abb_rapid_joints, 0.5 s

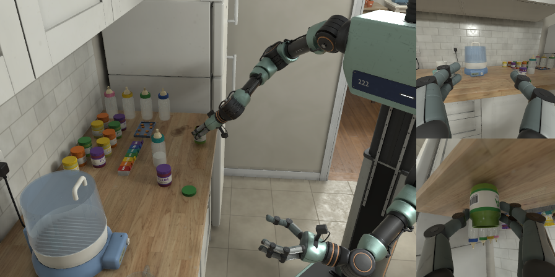R joints -30 60 102 7 -73 17, 335 -645 971, 15 -69 -71, 98 21 1, 46, tips 0 -34 145, 12 30 147, -12 29 147. L joints 20 -5 49 113 -61 -35, 624 1 1055, 55 -81 21, -82 -57 -5, 89, tips 0 54 145, 12 -52 147, -12 -52 146. Torso joints 885. Camera 1188 428 1753, -55 -66 -51, -77 64 0
T_ROB_R: MoveAbsJ [-29.8,59.6,102.1,6.9,-73.0,16.8], vmax, fine, tool0;
T_ROB_R: g_MoveTo 46.2;
T_ROB_R: Set_thumb [0.0,-33.6,145.1];
T_ROB_R: Set_index [11.5,30.1,146.5];
T_ROB_R: Set_middle [-11.5,29.4,146.5];
T_ROB_L: MoveAbsJ [20.2,-4.8,49.3,112.7,-61.0,-34.9], vmax, fine, tool0;
T_ROB_L: g_MoveTo 89.3;
T_ROB_L: Set_thumb [0.0,54.0,145.3];
T_ROB_L: Set_index [11.5,-52.3,146.7];
T_ROB_L: Set_middle [-11.5,-52.5,146.5];
Set_torso [885.1];

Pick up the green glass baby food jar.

T_ROB_R: MoveAbsJ [-30.1,59.0,115.4,4.2,-74.8,7.2], vmax, fine, tool0;
T_ROB_R: g_MoveTo 31.8;
T_ROB_R: Set_thumb [0.0,-8.9,138.2];
T_ROB_R: Set_index [11.5,10.6,141.6];
T_ROB_R: Set_middle [-11.5,10.0,141.6];
T_ROB_L: MoveAbsJ [20.1,-4.7,49.5,112.7,-61.0,-34.8], vmax, fine, tool0;
T_ROB_L: g_MoveTo 89.4;
T_ROB_L: Set_thumb [0.0,54.7,145.0];
T_ROB_L: Set_index [11.5,-53.0,146.9];
T_ROB_L: Set_middle [-11.5,-52.8,146.7];
